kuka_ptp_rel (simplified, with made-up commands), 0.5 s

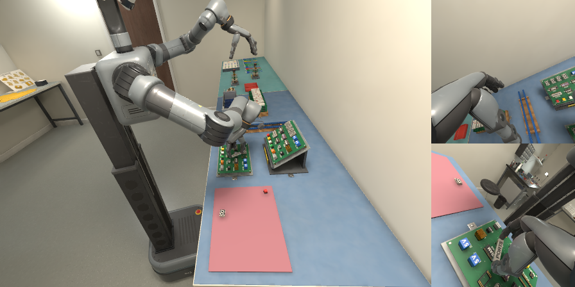R joints 49 41 -67 97 92 -102 -121, 415 -127 924, 0 -1 -100, -99 -11 0, 31, tips 17 14 124, 26 78 125, 6 44 70, -13 41 62. L joints 74 60 -45 123 66 -98 71, 551 95 1322, 0 0 -100, -100 0 0, 96, tips 17 13 122, 29 -106 123, 6 -107 125, -18 -107 121. Torso joints 802. Base. Camera 221 -877 1509, 11 82 -56, 97 -22 -12

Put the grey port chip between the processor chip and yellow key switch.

R: PTP_REL {A1 15.76, A2 -12.75, A3 -18.52, A4 -3.54, A5 -0.42, A6 0.45, A7 -18.40}
R: GRIP(16.1)
L: PTP_REL {A1 -0.04, A2 -0.01, A3 -0.05, A4 0.06, A5 -0.07, A6 0.02, A7 0.06}
